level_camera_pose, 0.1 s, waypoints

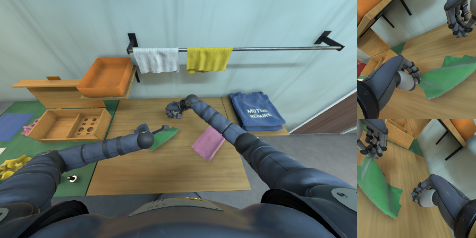R -48 623 461, -9 100 1, -87 -9 49, 0, tips 15 42 124, 21 53 126, 4 52 125, -13 52 122, -27 54 110. L -178 629 329, -1 100 10, 51 9 -86, 0, tips 16 -43 122, 21 -57 125, 4 -57 124, -13 -54 122, -28 -56 109. Base. Head -3 54. Camera 1554, 0 81 58, 100 0 0
R488656365491600501413491549000t500500500i500500500m500500500r500500500l500500500 L456657332499600510551509414000t500500500i500500500m500500500r500500500l500500500 B500500500 E500500

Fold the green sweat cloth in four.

R485658365494600499411495544011t501491500i500507499m500508500r500507500l499508500 L455657332t500494498i499507498m500501499
